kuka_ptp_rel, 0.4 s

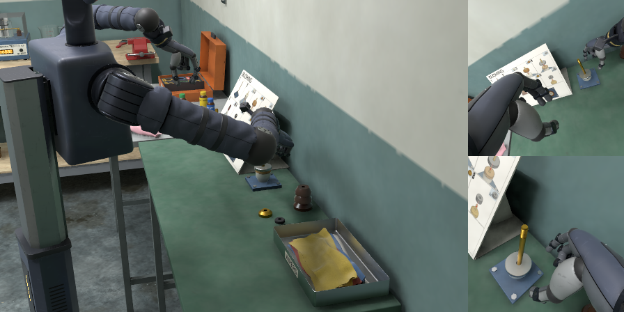R joints 62 21 -80 79 42 -46 64, 631 25 115, -2 35 -93, 99 16 4, 46, tips 15 5 124, 15 89 125, 7 43 75, -10 40 66, -22 39 60. L joints 117 64 -98 139 75 -80 77, 422 198 363, 0 -5 -100, -100 0 0, 33, tips 16 -22 125, 24 -71 126, 6 -71 126, -10 -40 66, -22 -39 59. Torso joints 817. Base. Camera -378 -1454 843, 47 80 -37, 86 -51 -2

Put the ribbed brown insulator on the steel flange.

R: PTP_REL {A1 0.30, A2 1.97, A3 0.81, A4 3.21, A5 -1.11, A6 -3.69, A7 2.83}
L: GRIP(33.5)
